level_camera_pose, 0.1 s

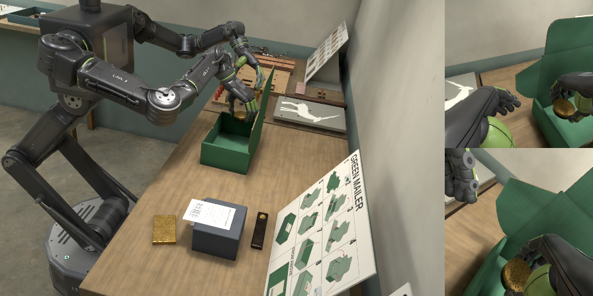R 124 578 1128, 1 100 0, 96 -1 -27, 45, tips 15 18 124, 22 78 126, 4 78 125, -12 70 121, -28 74 109. L 135 516 1267, -22 82 -54, -93 -1 36, 80, tips 15 1 124, 21 -94 125, 4 -94 125, -12 -94 122, -27 -96 107. Base. Camera 1507, 5 54 84, 99 -10 0
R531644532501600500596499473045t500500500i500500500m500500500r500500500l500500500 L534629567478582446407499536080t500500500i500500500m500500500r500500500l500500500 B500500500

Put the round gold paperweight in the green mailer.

R531655532502600500596499473030t502527493i499484497m501490498
